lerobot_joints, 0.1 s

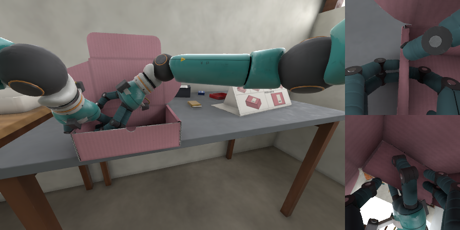R joints 80 37 -55 80 -77 49 7, 556 83 67, 2 82 -58, -84 -30 -46, 73, tips 0 -46 145, 12 44 147, -12 44 147. L joints 95 53 -88 110 -147 69 5, 590 108 24, 67 -2 -74, -3 -100 1, 4, tips 0 11 128, 12 -10 129, -12 -11 129. Torso joints 415. Base. Camera 189 -26 204, 90 -26 -36, -28 -96 0
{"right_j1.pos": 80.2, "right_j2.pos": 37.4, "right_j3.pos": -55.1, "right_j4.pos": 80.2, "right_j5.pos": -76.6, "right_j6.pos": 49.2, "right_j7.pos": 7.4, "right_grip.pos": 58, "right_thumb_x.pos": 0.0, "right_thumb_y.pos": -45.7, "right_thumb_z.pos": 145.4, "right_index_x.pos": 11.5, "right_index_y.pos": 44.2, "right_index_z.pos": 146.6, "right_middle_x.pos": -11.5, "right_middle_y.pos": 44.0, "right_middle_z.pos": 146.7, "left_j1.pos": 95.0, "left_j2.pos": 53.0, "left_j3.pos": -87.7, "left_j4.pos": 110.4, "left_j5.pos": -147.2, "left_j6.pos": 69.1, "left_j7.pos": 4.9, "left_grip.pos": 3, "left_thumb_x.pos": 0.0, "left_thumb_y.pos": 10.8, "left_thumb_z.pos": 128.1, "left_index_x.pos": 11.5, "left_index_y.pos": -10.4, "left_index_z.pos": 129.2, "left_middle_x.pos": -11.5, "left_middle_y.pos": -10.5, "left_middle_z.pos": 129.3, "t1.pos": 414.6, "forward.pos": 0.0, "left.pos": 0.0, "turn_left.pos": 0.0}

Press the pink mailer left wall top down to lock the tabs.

{"right_j1.pos": 79.1, "right_j2.pos": 36.8, "right_j3.pos": -55.4, "right_j4.pos": 79.3, "right_j5.pos": -77.1, "right_j6.pos": 48.4, "right_j7.pos": 6.4, "right_grip.pos": 57, "right_thumb_x.pos": 0.0, "right_thumb_y.pos": -45.2, "right_thumb_z.pos": 145.4, "right_index_x.pos": 11.5, "right_index_y.pos": 44.5, "right_index_z.pos": 146.8, "right_middle_x.pos": -11.5, "right_middle_y.pos": 43.7, "right_middle_z.pos": 146.7, "left_j1.pos": 94.8, "left_j2.pos": 52.9, "left_j3.pos": -87.7, "left_j4.pos": 110.0, "left_j5.pos": -147.2, "left_j6.pos": 68.7, "left_j7.pos": 4.8, "left_grip.pos": 0, "left_thumb_x.pos": 0.0, "left_thumb_y.pos": -3.5, "left_thumb_z.pos": 118.5, "left_index_x.pos": 11.5, "left_index_y.pos": 3.0, "left_index_z.pos": 121.7, "left_middle_x.pos": -11.5, "left_middle_y.pos": 2.5, "left_middle_z.pos": 121.4, "t1.pos": 414.3, "forward.pos": 0.0, "left.pos": 0.0, "turn_left.pos": 0.0}
